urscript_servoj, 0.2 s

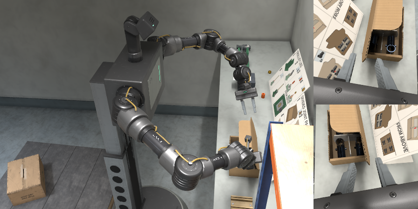R joints 76 40 -89 89 -43 9 36, 607 -144 197, 20 66 -73, 94 7 33, 40. L joints 72 50 -85 99 -42 3 41, 583 201 199, 29 -63 -73, -95 -7 -32, 40. Torso joints 893. Base. Camera 529 -1276 1394, -24 75 -62, 97 24 -7
servoj([1.3277, 0.6986, -1.5502, 1.5568, -0.7479, 0.1513, 0.6347]) # right
rq_move(163) # right
servoj([1.2649, 0.8730, -1.4845, 1.7193, -0.7360, 0.0545, 0.7148]) # left
rq_move(163) # left
set_torso([0.893])
set_base([0.000, 0.000, 0.0000])

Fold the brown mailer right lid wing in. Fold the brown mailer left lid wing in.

servoj([1.2870, 0.6308, -1.5592, 1.4922, -0.7093, 0.1234, 0.6070]) # right
servoj([1.2160, 0.8109, -1.4925, 1.6725, -0.6832, 0.0031, 0.6853]) # left
set_base([0.000, 0.000, 0.0001])
